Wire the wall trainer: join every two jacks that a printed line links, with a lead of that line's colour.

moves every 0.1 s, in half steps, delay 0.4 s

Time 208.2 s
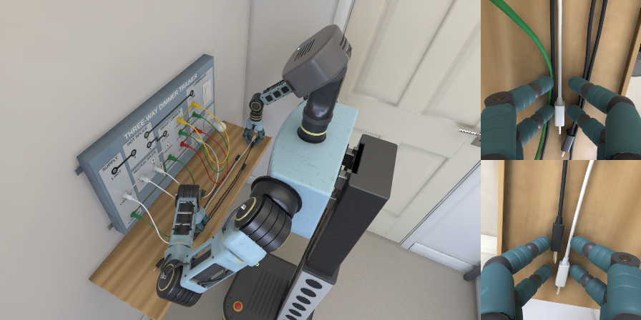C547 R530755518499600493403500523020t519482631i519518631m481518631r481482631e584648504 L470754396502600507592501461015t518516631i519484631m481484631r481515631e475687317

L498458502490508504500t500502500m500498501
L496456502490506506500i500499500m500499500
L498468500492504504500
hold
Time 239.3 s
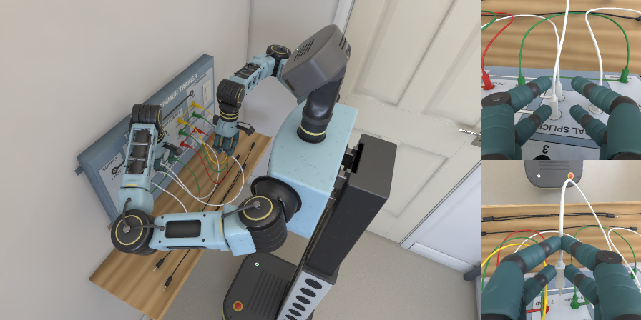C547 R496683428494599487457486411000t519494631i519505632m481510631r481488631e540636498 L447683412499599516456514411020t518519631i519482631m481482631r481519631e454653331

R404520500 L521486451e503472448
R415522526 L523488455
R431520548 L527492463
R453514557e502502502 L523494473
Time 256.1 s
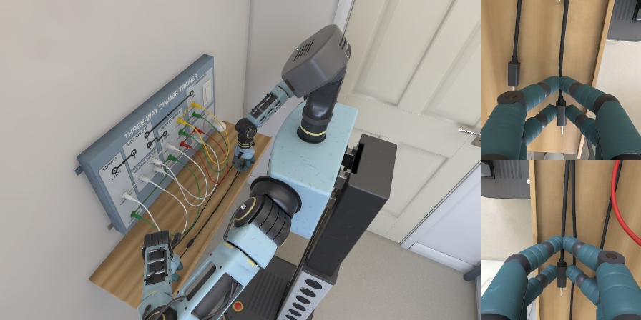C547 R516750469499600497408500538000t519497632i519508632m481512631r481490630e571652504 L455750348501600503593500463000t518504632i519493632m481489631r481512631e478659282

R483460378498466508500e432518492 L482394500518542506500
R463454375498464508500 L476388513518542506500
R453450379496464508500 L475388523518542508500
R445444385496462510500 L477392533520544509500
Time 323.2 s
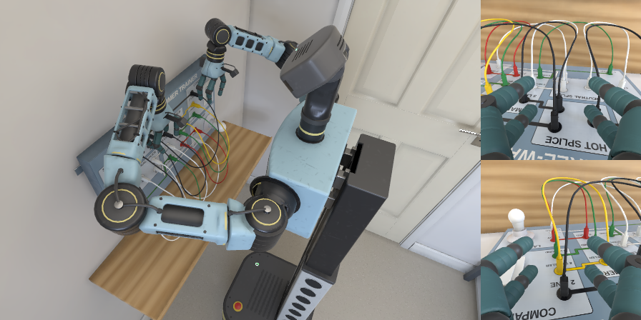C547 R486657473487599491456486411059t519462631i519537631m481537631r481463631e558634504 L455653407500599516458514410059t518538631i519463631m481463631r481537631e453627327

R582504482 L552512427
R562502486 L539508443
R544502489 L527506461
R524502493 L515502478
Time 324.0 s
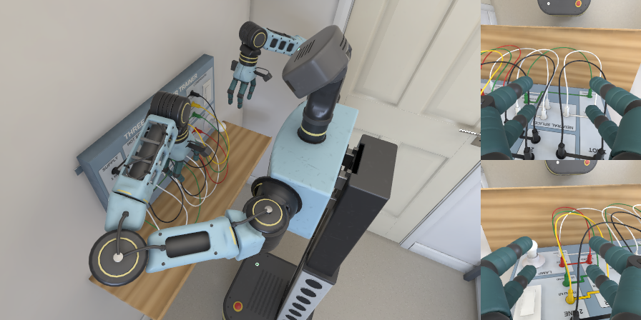C547 R510657467487599491456486411059t519462631i519538631m481538631r481463631e578634505 L470656385500599516458514410060t518538631i519462631m481462631r481538631e456630307

hold
hold
R504498498 L502498498
L502498498
hold
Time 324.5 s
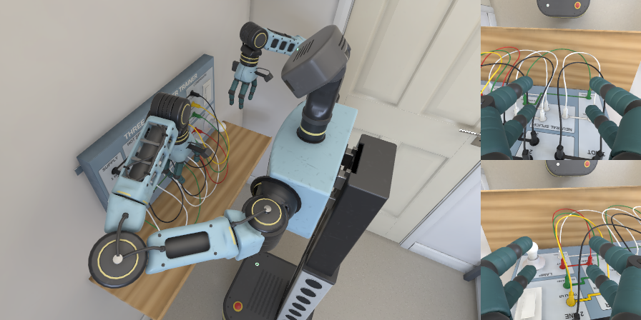C547 R510657467488599491456486411059t519462631i519538631m481538631r481463631e579634505 L470656385500599515458514410060t518538631i519462631m481462631r481538631e456630307

hold
hold
R502500498
hold
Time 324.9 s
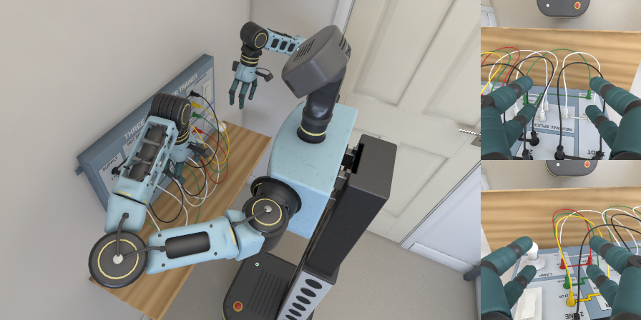C547 R510657467488599491456486411059t519462631i519538631m481538631r481463631e579634505 L470656385500599515458514410060t518538631i519462631m481462631r481538631e456630307

hold
hold
hold
hold
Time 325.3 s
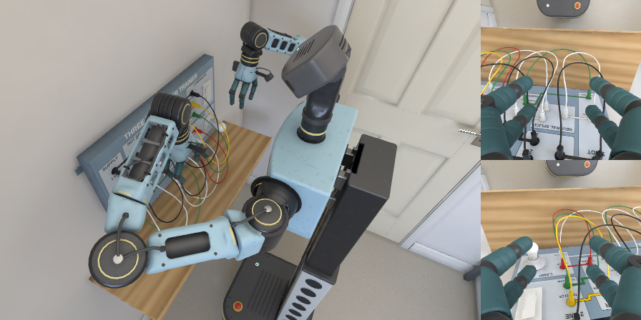C547 R511657467488599491456486411059t519462631i519538631m481538631r481463631e579634505 L470656385500599515458514410060t518538631i519462631m481462631r481538631e456630307

done
